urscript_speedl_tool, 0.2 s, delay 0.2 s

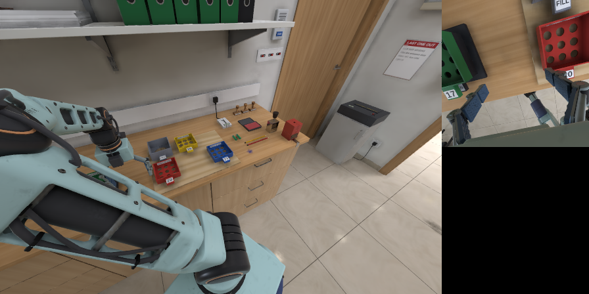R -365 507 365, -1 100 0, 89 1 45, 125. Base. Camera 597, 0 67 74, 100 0 0

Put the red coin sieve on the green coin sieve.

speedl(in_tool([0.071, 0.215, 0.030, 0.00, 0.00, 0.00]), a=5)
rq_move(24)
set_base([0.000, 0.000, 0.00])
